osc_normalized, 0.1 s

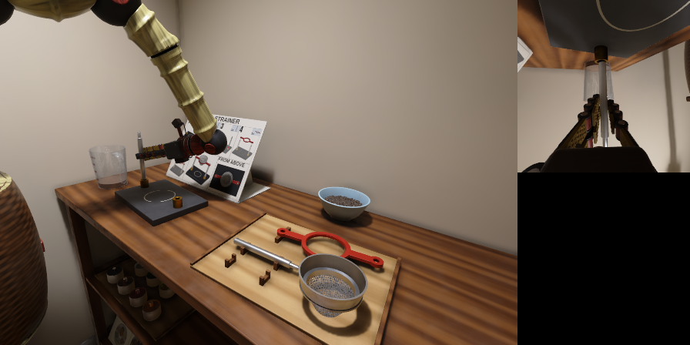R 542 79 144, -34 91 -25, -94 -35 0, 15. Base. Camera 80 -757 384, 76 56 -32, 60 -80 3

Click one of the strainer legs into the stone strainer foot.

[0.004, 0.001, -0.049, 0.000, 0.000, 0.000, 1.00, 0.000, 0.000, 0.000]
